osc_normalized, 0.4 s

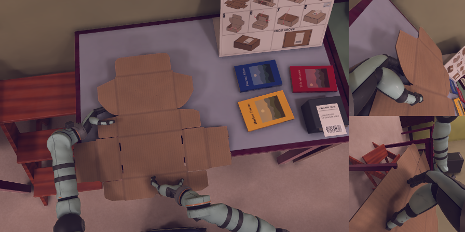R 422 -22 -1, 57 -1 -82, 7 100 4, 81, tips 13 -11 103, 18 89 104, 3 90 105. L 667 167 55, 4 -100 -4, -88 -6 48, 55, tips 13 -6 105, 18 -73 105, 4 -73 105. Base. Camera 310 -72 1084, 31 1 -95, -6 -100 -3

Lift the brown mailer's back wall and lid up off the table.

[0.000, 0.000, 0.000, 0.000, 0.000, 0.000, -1.00, 0.000, 0.000, 0.000, -0.001, -0.009, 0.007, 0.000, 0.000, 0.000, 0.002, -0.010, 0.001, 0.000, 0.000, 0.000, -0.37, 0.000, 0.000, 0.000, 0.000, 0.000, 0.000, 0.000, 0.000, 0.000, 0.000, 0.000, 0.000]
